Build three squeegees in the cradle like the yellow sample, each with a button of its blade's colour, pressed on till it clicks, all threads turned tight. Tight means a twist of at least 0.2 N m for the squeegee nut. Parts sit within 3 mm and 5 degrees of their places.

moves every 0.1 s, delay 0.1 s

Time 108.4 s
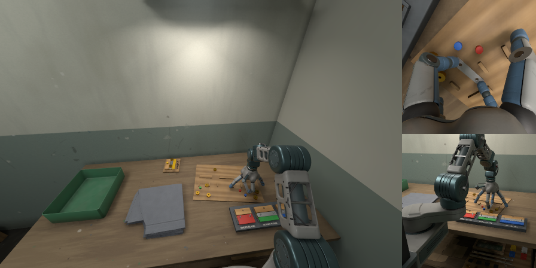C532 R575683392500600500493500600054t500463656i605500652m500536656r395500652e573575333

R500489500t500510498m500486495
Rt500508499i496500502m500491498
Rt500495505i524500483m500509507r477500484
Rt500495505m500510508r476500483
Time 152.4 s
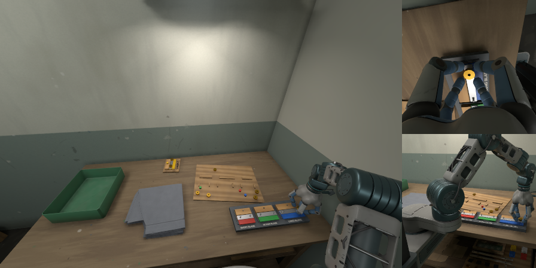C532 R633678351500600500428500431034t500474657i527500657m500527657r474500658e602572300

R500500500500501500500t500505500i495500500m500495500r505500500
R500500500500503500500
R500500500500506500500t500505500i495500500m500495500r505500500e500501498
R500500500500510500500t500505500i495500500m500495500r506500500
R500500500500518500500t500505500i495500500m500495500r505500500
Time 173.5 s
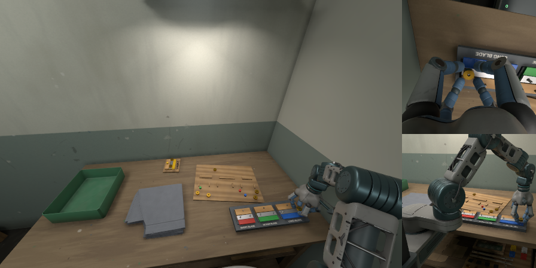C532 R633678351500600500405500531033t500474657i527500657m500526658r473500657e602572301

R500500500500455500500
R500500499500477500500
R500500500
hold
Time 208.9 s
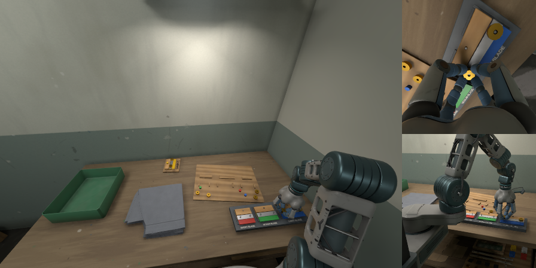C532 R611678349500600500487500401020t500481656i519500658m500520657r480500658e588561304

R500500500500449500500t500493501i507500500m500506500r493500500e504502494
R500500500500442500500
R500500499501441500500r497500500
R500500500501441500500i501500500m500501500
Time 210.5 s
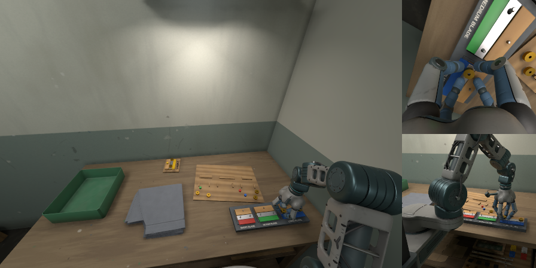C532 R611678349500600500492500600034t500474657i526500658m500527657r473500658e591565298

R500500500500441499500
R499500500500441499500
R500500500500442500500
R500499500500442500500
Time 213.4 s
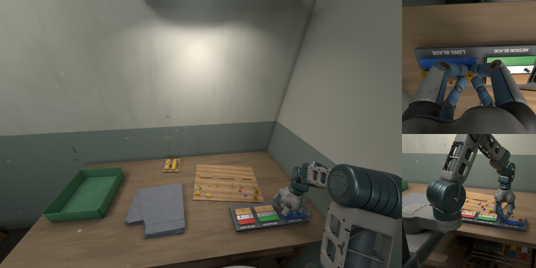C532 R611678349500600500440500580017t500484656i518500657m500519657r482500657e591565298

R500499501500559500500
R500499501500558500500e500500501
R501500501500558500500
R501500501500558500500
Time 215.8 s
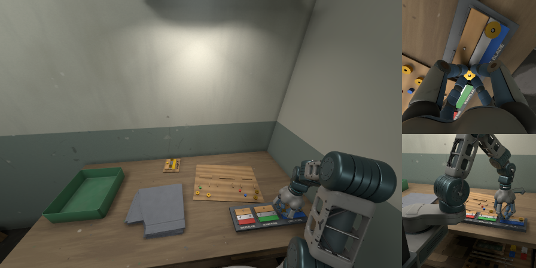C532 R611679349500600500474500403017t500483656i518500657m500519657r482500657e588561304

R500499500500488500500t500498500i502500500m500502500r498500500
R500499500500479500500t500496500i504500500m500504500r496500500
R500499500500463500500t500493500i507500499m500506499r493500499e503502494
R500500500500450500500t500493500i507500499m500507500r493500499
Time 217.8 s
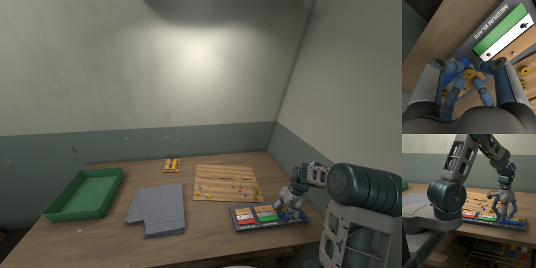C532 R611678349500600500467500595034t500474658i527500657m500527658r473500658e591565298

R500500500500442500500
R500500500500442500500
R500500500500442500500
R500500500500442499500e500504497
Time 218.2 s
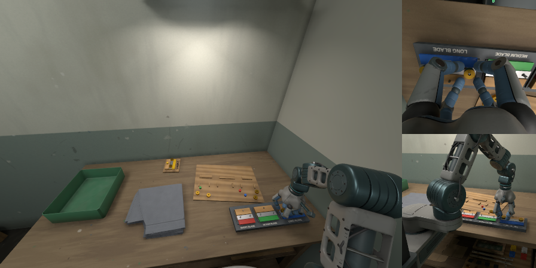C532 R611678349499600500407499537034t500474658i527500657m500527658r473500658e591565298

R500500500500442499500
R500499500500446500500
R500500501500466500500
R500500500500487500500
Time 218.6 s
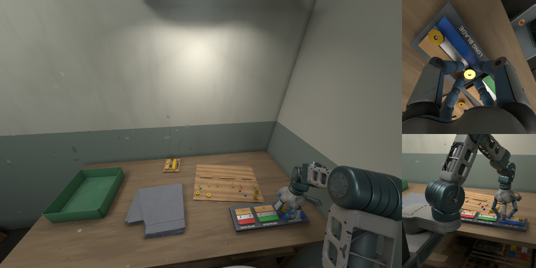C532 R611678349500600500405500467034t500474658i527500657m500527658r473500658e591566297

hold
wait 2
R500500499500501500500t500505500i495500500m500495500r506500499
R500500498500503500500
R500500499500506500500t500505500i495500500m500495500r506500500
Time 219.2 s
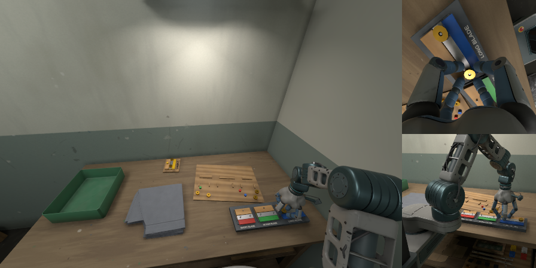C532 R611678348500600500406500466030t500476658i525500657m500525658r476500658e591566297

R500500500500510500500t500505500i495500500m500495500r505500500
R500500500500517500500t500505500i495500500m500495500r499500500
R500500500500526500500t500501500i495500500m500499500
R500500500500539500500t500507496i489500495m500488494r513500494
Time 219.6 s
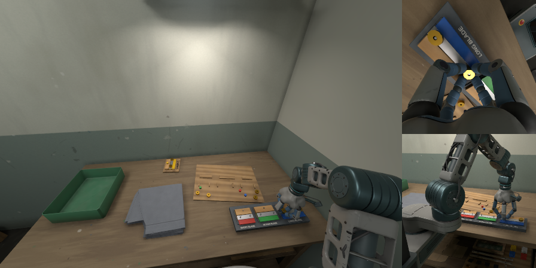C532 R611678348500600500401500486022t500480658i520500658m500521658r478500658e591566297

R500500501500549500500t500515492i479500488m500477487r526500487e500501500
R500500501500554500500t500520488i472500481m500468479r534500479
R500500500500555500500t500518489m500470481r531500481
R500500500500556500500
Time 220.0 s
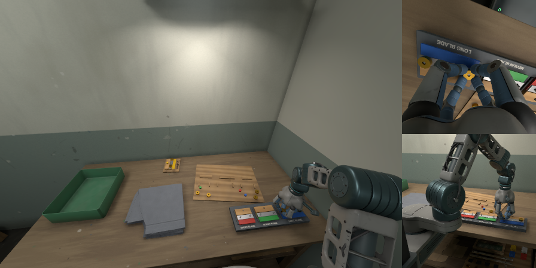C532 R611678348500600500416500554017t500483656i517500657m500519657r481500657e591565298

R501500500500556500500t500517490
R501500500500556500500
R501500500500556500500e500499501
R501500500500555500500
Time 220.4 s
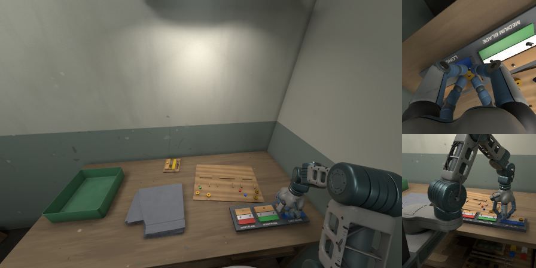C532 R610678348500600500482500598017t500483656i517500657m500519657r481500657e591564298

R501500500500555500500
R501500500500556500500
R501500500500556500500
R501499500500556500500e500500500
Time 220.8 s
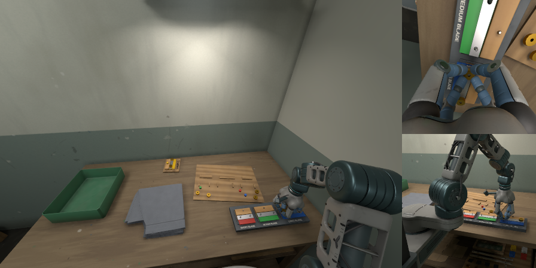C532 R610678348500600500559500581017t500483656i517500657m500519657r481500657e590564300

R501500500500556500500
R501500499500556501500
R501500500500555501500
R501500499500555500500
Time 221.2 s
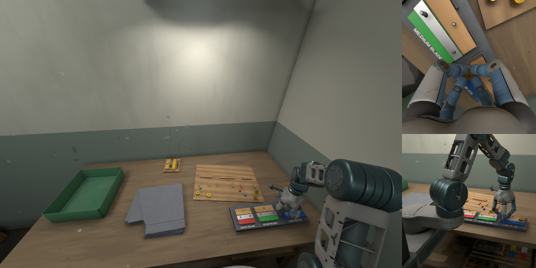C532 R610678348500600500599500512017t500483656i517500656m500519657r481500657e590563300

R501500499500556500500t500517491m499471482r530501482
R501500499500556500500i473501482m499471481r530501481e500499501
R501500499500556500500i473501482m499471481r530501481
R500500499500556500500i473501483m498471481r530501481
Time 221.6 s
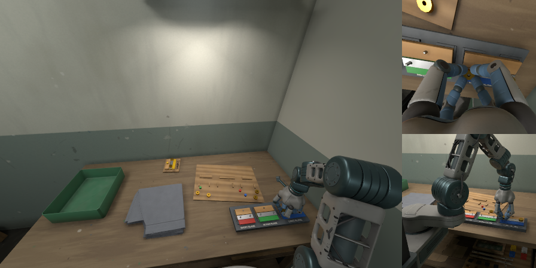C532 R611678348500600500583500444017t500483656i517500656m500519657r481500657e590563301

R500500499500552500500i473501483m498471482
R500500499499532500500i473501483m498471482
R500500499499512500500i473501482m498471481r530501481
Rt500515492i476501485m498474484r527501484
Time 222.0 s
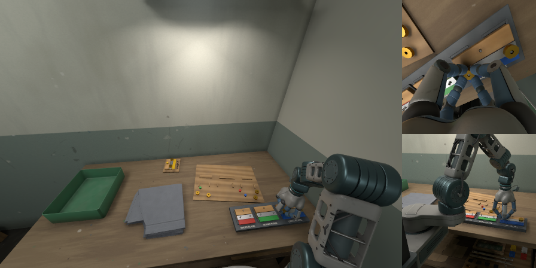C532 R611679348500600500529500404017t500483656i517500656m500519657r481500657e589562302

Rt500517491i473501483m498471482r530501482
Ri473501483m498471482
R500500499500499500500t500509496i486500492m499485492r516500492
R500499499500498500500t500500499i500500499m500501500r499500500
R500499499500492500500t500498500i502500500m500502500r498500500
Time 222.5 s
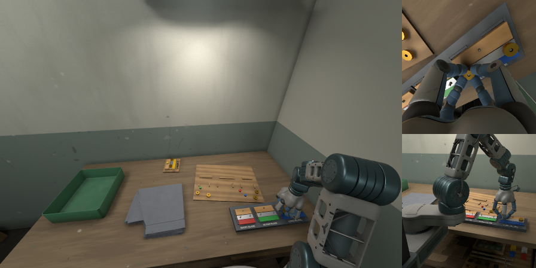C532 R611679348500600500528500404018t500482656i518500657m500519657r481500657e589562303

R500499500500484500500t500496500i504500500m500504500r496500500
R500499500500473500500t500495500i506500500m500506500r495500500
R500500500500461500500t500494500i506500500r494500500e502502495
R500500500501454500500r496500500
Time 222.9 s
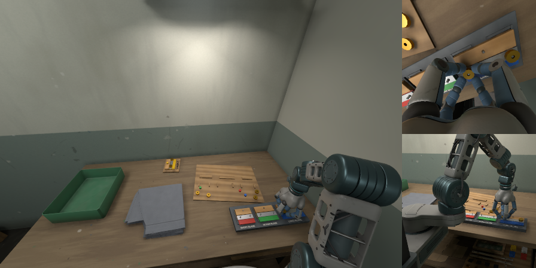C532 R611678348500600500549500413026t500478657i522500657m500523657r477500657e589562302

R500500500501451500500t500498501
R500499501500450500500i501500501
R499500501500450500500
R500500500500451500500
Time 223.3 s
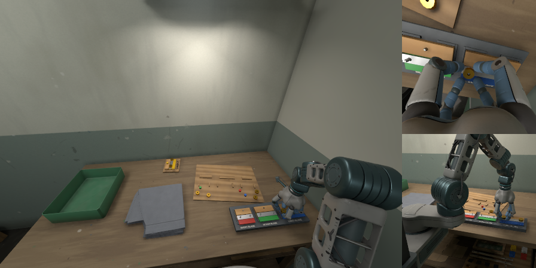C532 R611678348500600500594500465033t500474657i526500657m500526657r473500657e590563301

R500500499500451500500
R500500500500462500500
R500500500500481500500
hold
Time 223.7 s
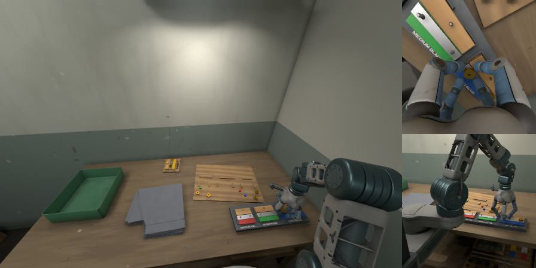C532 R611678348500600500595500531033t500474658i526500658m500526657r473500657e590563300

hold
R499500500t500505500i494500500m500496500r504500500
hold
R499500501500501500500t500505500i494500500r504500501
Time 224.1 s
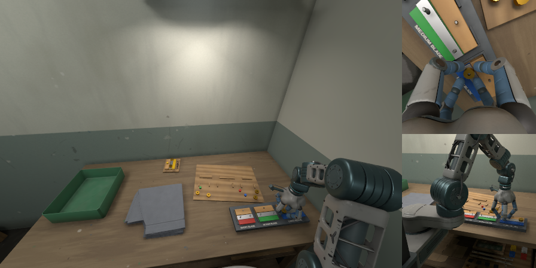C532 R611678348500600500594500535032t500475658i525500658m500526657r474500657e590563300

R500500500500502500500t500505500i494500500m500496501r504500501
R500500500500505500500t500505500i494500500m500496501r505500500
R500500500500508500500t500505500i499500500m500496501r506500500e501502498
R500500500500514500500t500500499m500499499r506500499
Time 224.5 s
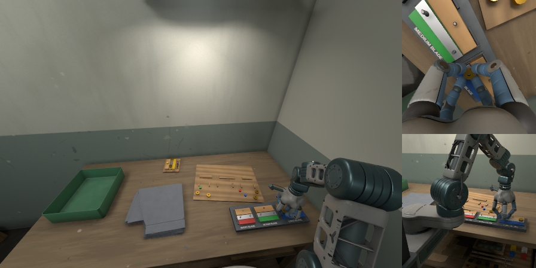C532 R610678348500600500595500532021t500481658i519500658m500521658r479500658e590563300

R501500500500522500500t500508496i487500493m500488494r512500494
R500501500500536500500t500515492i474500486m500477487r521500488
R500501500500546500500t500516492i474500486r521500488
R501500499500542500500
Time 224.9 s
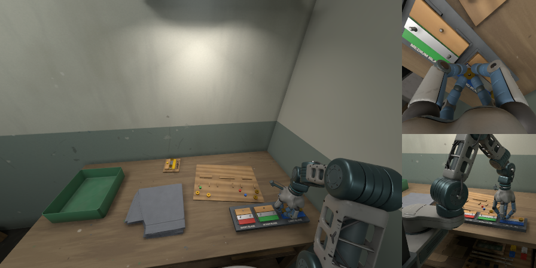C532 R610678348500600500599500490018t500482657i519500658m500519657r482500657e590563301

R501500499500533500500t500516492i474500485m500477487r522500487
R500500500500529500500t500518490i471500482m501474485r525500485
R500500500500528500500t500520489i468500480m501472483r527500483
R501500499500528500500t500520488i467500479m501470481r529500481e501500499
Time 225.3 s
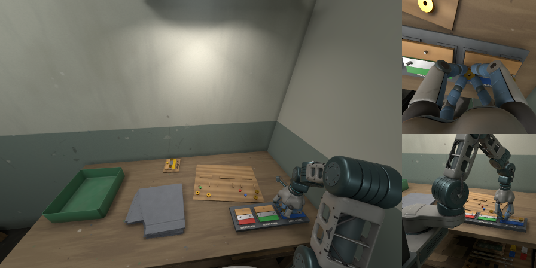C532 R610678349500600500583500444017t500482657i518500658m500519657r482500657e589562302

R501500499500528500500m501470481
R501500499500528500500m501471481
R501500499499527500500
R501500499499518500500m501471481
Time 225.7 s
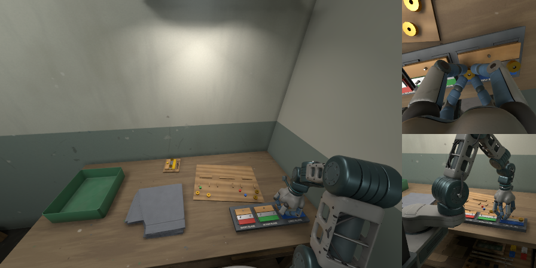C532 R610679349500600500556501417017t500482657i518500658m500519657r482500657e589562302

Rm501471481
Rm501471481
Rm501471482
Rm502471482
Rt500511495i482500491m501484492r515500492
R501499499t500501500i499500500m500500499r499500500
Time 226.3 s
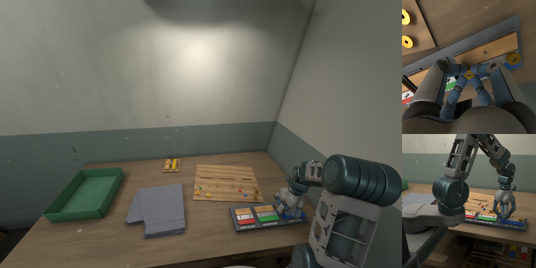C532 R610679349500600500547500412018t500482657i518500658m500519657r482500657e589562302

Rt500498500i502500500m500502500r498500500
Rt500496500i504500500m500504500r496500500
Rt500493499i508500499m500506500r494500499
Rt500493499m500507500r493500499
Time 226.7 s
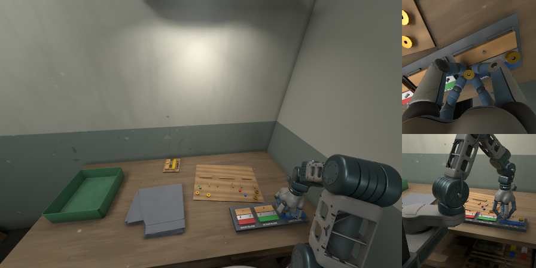C532 R611678348500600500546500411025t500478658i522500658m500522657r478500658e589562302

R499500500t500496500i504500499m500504500r496500500
Rm500501500
R497495501500498500500
R494486502500496500500
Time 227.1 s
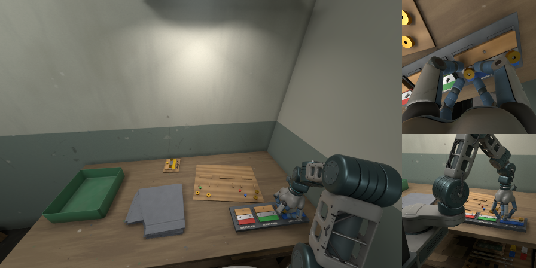C532 R610678348500600500547500412035t500473657i527500657m500527657r473500658e589562302

R483484505500487500500
R468488509500473500500
R457494512500463500500
R453498513500459500500
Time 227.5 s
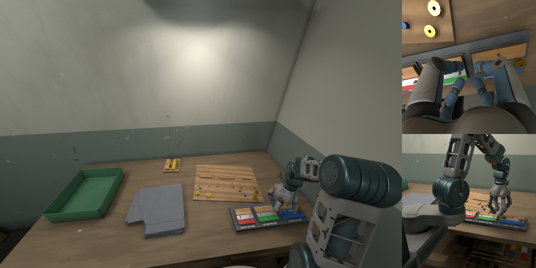C532 R601673351500600500569500427034t500473657i527500657m500526657r473500658e585560300

R453500513500459500500e485500506
R453500513500459500500e485501507
R453500512500459500500e484501509
R452500514500458501500
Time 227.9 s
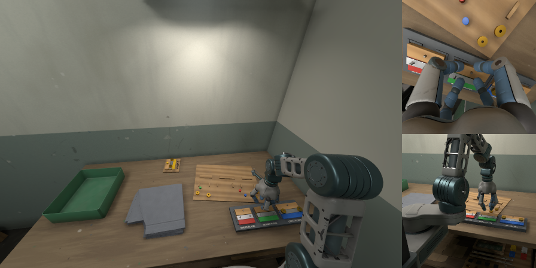C532 R578673358501600500599499488034t500473657i527500657m500526657r473500658e576560304

R452500514500458501500
R453500513500459500500
R453500513500459500500
R453500513500459500500
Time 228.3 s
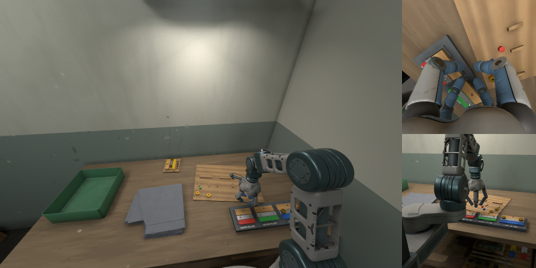C532 R558673363501600500588500548034t500473657i527500657m500526657r473500658e568560310

R453500513500458500500
R453500513500458501500
R453500513500459501500
R453500513500459500500
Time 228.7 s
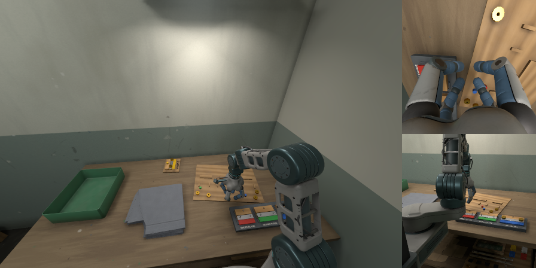C532 R538673369500600500544500590034t500473657i527500657m500526657r473500658e558562317

R453500513500459500500
R453500513500459500500e476511515
R453500514500458500500
R454501513500458500500
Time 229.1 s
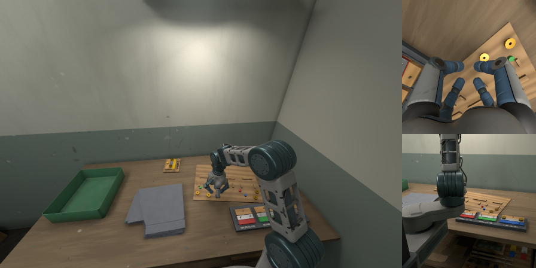C532 R520673374501600500492500600034t500473657i527500657m500526657r473500658e550565322

R453504513500462501500
R455506513500468501500
R462509510501478500500
R472513507501490500500
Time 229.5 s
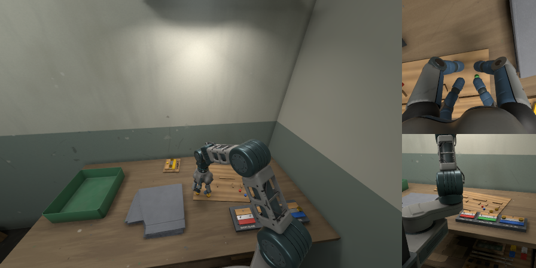C532 R499675380501600500441501580034t500473657i527500657m500526657r473500658e535571331

R484511504
R494505502
hold
R501500500
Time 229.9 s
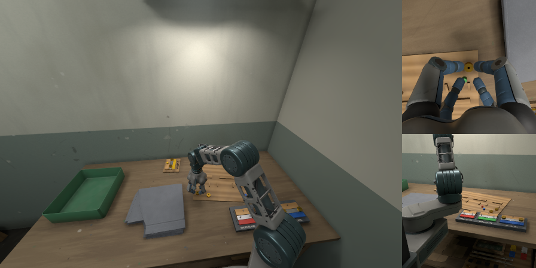C532 R495678381500600500439500579034t500473657i527500657m500526657r473500658e531573333

hold
hold
hold
R500507500500499500500
R500514500500497500500
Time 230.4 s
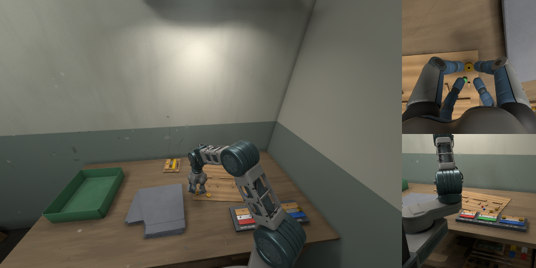C532 R495678381500600500439500579034t500473657i527500657m500526657r473500658e532573333

R500516500
R500514500500498500500
R500511500
R500507500
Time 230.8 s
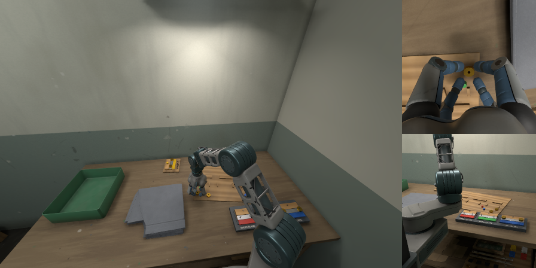C532 R495685381500600500436500577034t500473657i527500657m500526657r473500658e530576336

R500504500
R500501500
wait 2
Rt500505500i496500500m500495500r505500500
hold
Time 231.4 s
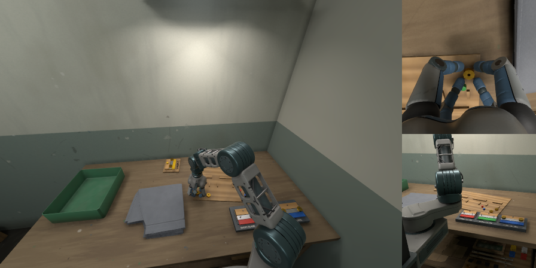C532 R495686381500600500436500577034t500473657i527500657m500526657r473500658e529577336

Rt500505500i496500500r505500500
Rt500503500i496500500m500497500r504500500
Rt500503499i495500498m500495498r505500498
Rt500507497i489500495m500488495r512500495
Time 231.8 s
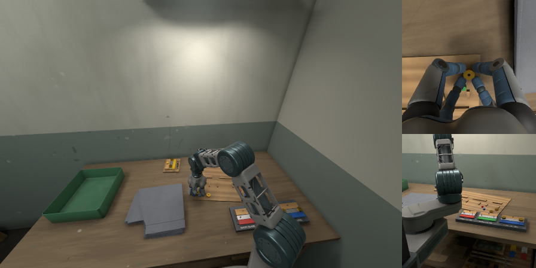C532 R495686381500600500436500577024t500479657i522500657m500521657r479500658e529577336

R501498500t500510495i486500493m500485493r515500492
R505491498500498500500
R511484496500495500500i487500494m500486493r514500493
R527485491500487500500i486500493
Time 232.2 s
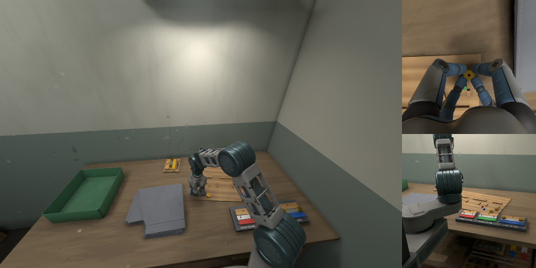C532 R497684381500600500435500576019t500481656i520500656m500519657r481500656e532574334

R542491486500478500500
R551496482500473500500t500509496i485500493m500485492r514500493
R554498481499471500500m500484492r515500493e536491480
R554499481499471500500
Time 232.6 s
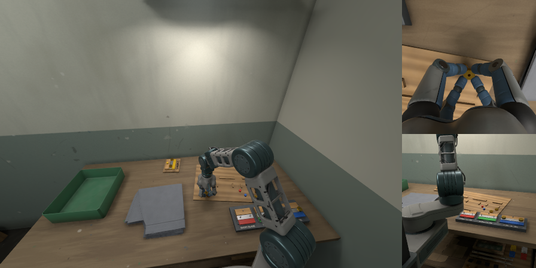C532 R511680376500600501417500555019t500481656i520500656m500519656r481500656e542569328

R555498481500471500500
R553495481500470500500
R554491481500470499500
R554487482500471499500
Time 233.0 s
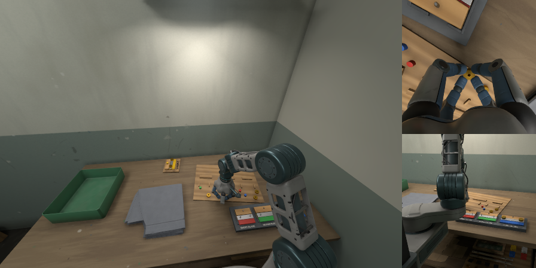C532 R534679367499600500401499515019t500481656i519500656m500519656r482500656e556565318

R554486482499471499500
R554488481499471500500
R554491481500470500500
R554495481500470499500
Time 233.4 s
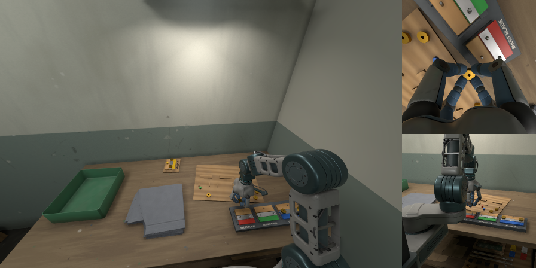C532 R560674358499600500405499468019t500481656i519500656m500519656r482500656e572560303

R554498481500471499500
R552500482499474499500
R548501484500478500500
R538503487500487500500
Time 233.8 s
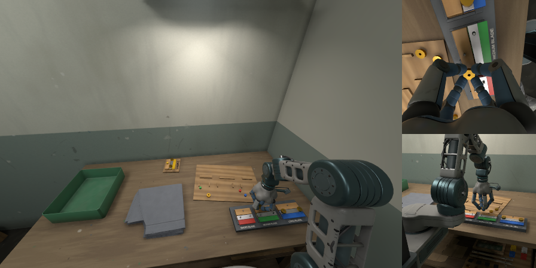C532 R583673350500600500426500433019t500481656i519500656m500519656r482500656e580560296

R527503491500495499500
R514502495
hold
hold
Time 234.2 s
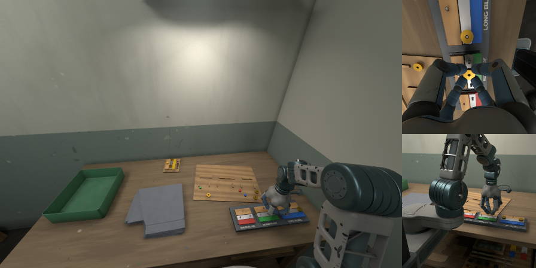C532 R593674347500600500431500427019t500481656i519500656m500519656r482500656e583560294

hold
hold
hold
R506501501e503503499
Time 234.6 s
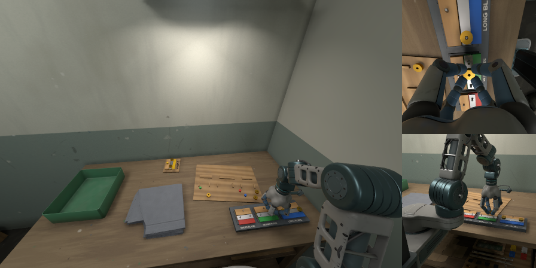C532 R593674347500600500431500427019t500481656i519500656m500519656r482500656e582560294

R511503501e506505500
R511503501
R506503501
R502503500
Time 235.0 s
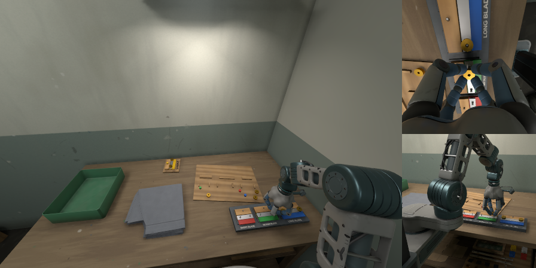C532 R596675347500600500431500427019t500481656i519500656m500519656r482500656e584562295

R501503500
R500504500
R500505500
R500505500
